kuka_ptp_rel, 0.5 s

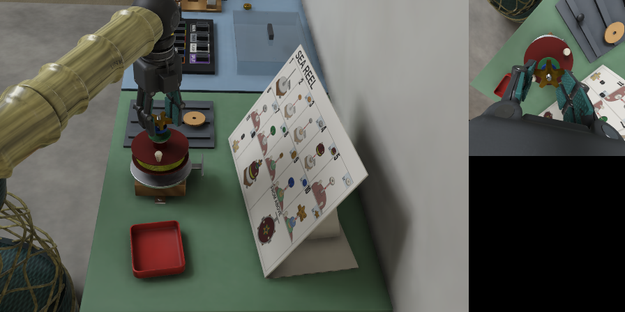R joints 124 23 84 105 -59 -90 -60, 598 74 182, 1 -1 -100, 64 77 0, 49. Torso joints 417. Camera 926 -758 881, -15 73 -67, 97 25 6

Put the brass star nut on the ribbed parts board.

PTP_REL {A1 -7.39, A2 -0.53, A3 9.01, A4 -0.90, A5 -4.91, A6 -6.48, A7 -53.90}
GRIP(39.6)
SET_torso({t1 -1.0})
